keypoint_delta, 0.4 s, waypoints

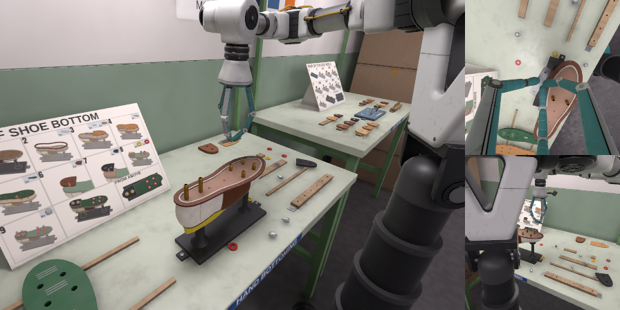R 12 259 620, 0 100 0, 58 0 -82, 6, tips 0 -13 198, 3 5 198, -7 5 197. Base. Camera 482, 2 45 89, 100 -5 0

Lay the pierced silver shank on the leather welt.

R474494368501500493499501508t500504498i496495498m503498499 B500500500
